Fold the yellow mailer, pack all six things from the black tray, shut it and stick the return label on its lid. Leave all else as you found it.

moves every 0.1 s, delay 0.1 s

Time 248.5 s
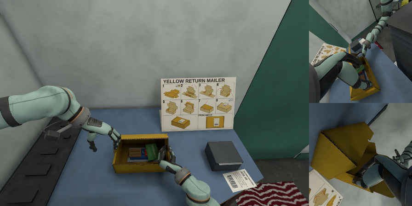C539 R512635338499497600400493499000t512523604i516534602m505536604e576631233 L462601316500598479403495478051t513493604i517429605m504429605e383552278 E500535

Rt503509497i499493496m499496497 L515488498485497500500
L516489499485497500500
L516491499485498500500
L518493500485498501500
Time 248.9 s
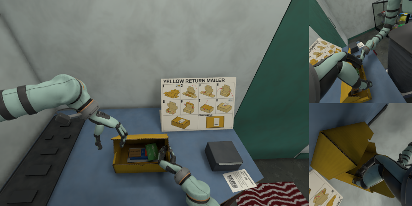C539 R512635338499497600400493499000t512523604i517533602m505535603e576631233 L469597315502590456403490476051t513493604i517429605m504429605e389552285 E500535

L519495500484497501500
L519497501484497501500
L519498501484498501500
L521498501484498501500
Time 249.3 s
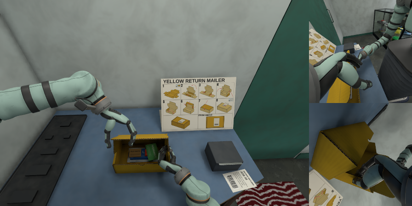C539 R512635337499497600400493499000t512523604i517533602m505535603e576631233 L477595315502576435404483476051t513493604i517429605m504429605e398553293 E500535

L522499501483497501500e523515515
L521501501484498501500e523528512
L519503501486499501500e522537508
Rt504510498m499496498 L518505500487499501500e523540505
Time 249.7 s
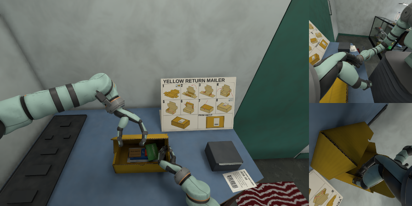C539 R512635337499497600400493499000t512523604i517533602m505535603e576631233 L485595316503558418405476479051t513493604i517429605m504429605e408564298 E500535

L517506500487499500500e524538503
L511503500492499500500e516523501
hold
hold
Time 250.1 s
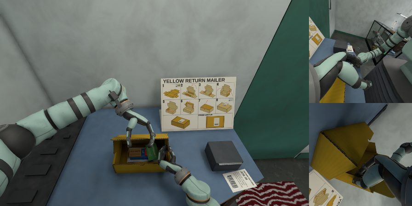C539 R512635337499497600400493499000t513523604i517533602m504535604e576631233 L490597316504547412406473481051t513493604i517429605m504429605e415574299 E500535

hold
Rt503513496i498492495m500495497 L503507502501500500500
Rt504523491i497486491m501492494 L505516504503500501500
Rt505529488i497483488m501491493 L505519497507499503500
